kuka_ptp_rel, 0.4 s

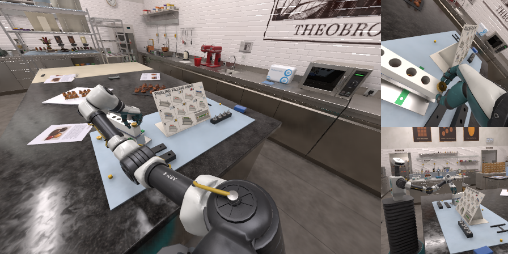R joints 66 7 53 -36 -108 70, 605 -405 167, 1 -1 -100, -2 -100 1, 36, tips 18 22 124, 24 73 125, 6 72 126, -10 40 60, -22 40 54. Torso joints 346. Base. Head -58 34. Camera 58 -79 564, 41 -70 -58, -85 -53 3

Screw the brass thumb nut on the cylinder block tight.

PTP_REL {A1 -9.61, A2 5.96, A3 22.36, A4 20.90, A5 6.49, A6 -34.94}
GRIP(34.7)
SET_thumb({thumb_x -0.9, thumb_y 1.3, thumb_z -0.2})
SET_index({index_x -0.7, index_y -1.4, index_z 0.2})
SET_middle({middle_x 0.9, middle_y -0.4, middle_z 0.2})
SET_ring({ring_x 0.1, ring_y 0.9, ring_z 3.1})
SET_little({little_x -0.3, little_y -0.1, little_z 2.5})
SET_base({forward 0.3, left -0.1, turn_left 0.02})
